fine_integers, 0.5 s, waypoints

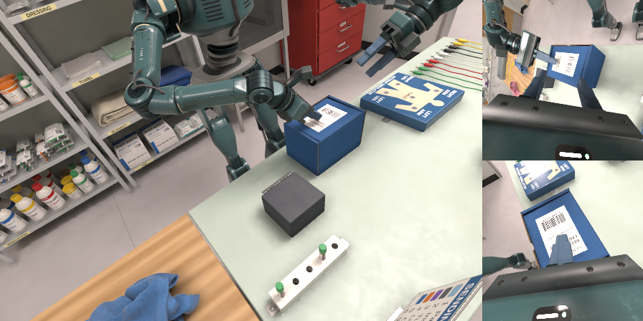R 525 -29 956, 19 68 -70, 96 -27 0, 0. L 562 118 1048, -35 -70 -62, 0 67 -75, 60. Base. Camera 943 -471 1414, -66 29 -70, 56 80 -20
52451,-2915,95639,-20177,-15400,-8444,0,56243,11752,104776,-2039,-25667,11504,5963,0,0,0

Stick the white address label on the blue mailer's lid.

52537,-410,94598,-20190,-15413,-8395,18,56799,12815,106376,-1839,-25679,11509,5959,-48,-22,-9
